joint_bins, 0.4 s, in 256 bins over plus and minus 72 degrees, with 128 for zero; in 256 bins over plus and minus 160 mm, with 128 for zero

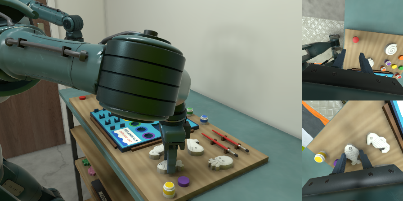R joints 96 75 -117 118 -99 71 -104, 363 -338 39, 0 0 -100, 52 85 0, 40. L joints 117 62 -123 127 95 -76 139, 356 249 135, 0 0 -100, 98 -21 0, 41. Torso joints 394. Base. Camera 3 -742 431, 55 75 -38, 81 -59 1

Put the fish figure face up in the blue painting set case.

135 130 135 131 136 139 135 69 128 128 128 128 128 128 128 95 128 128 128 128
